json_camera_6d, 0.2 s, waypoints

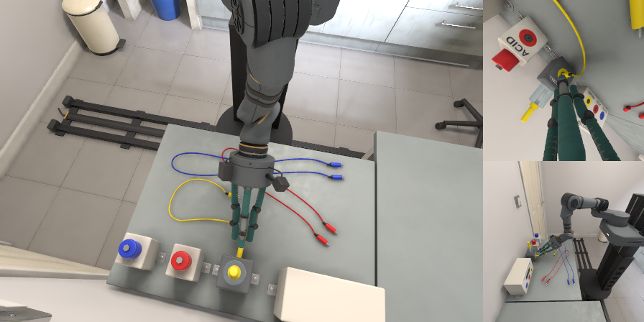R 2 179 623, -11 97 22, 8 -21 97, 26. Base. Camera 722, 0 -42 -91
{"arm": {"position": [0.002, 0.179, 0.623], "rotation": [-0.990, -0.128, 0.055, 0.082, -0.214, 0.973], "gripper": 0.026}, "base": [0.000, 0.000, 0.000]}

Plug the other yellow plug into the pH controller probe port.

{"arm": {"position": [-0.004, 0.169, 0.625], "rotation": [-1.000, 0.016, -0.005, -0.008, -0.208, 0.978], "gripper": 0.026}, "base": [0.000, 0.000, 0.000]}
